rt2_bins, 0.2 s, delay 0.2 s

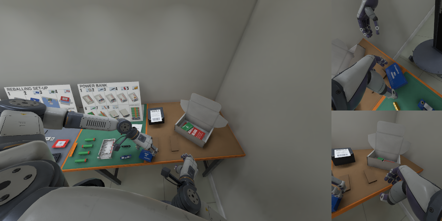R 339 19 101, 34 39 -86, 89 -42 17, 40, tips 15 20 124, 21 74 125, 4 74 125, -12 75 122, -27 77 109. L 357 225 46, 0 0 -100, -3 100 0, 92, tips 15 7 124, 24 -100 125, 6 -100 126, -10 -40 66, -21 -39 60. Base. Camera 127 26 692, 66 22 -72, 31 -95 0

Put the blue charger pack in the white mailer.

0 128 128 128 128 128 128 150 128 128 128 128 128 128 128 128 128 128 128 128 128 128 128 128 128 123 128 128 128 9 128 128 128 128 128 128 128 128 128 128 128 128 128 128 128 128 128 128
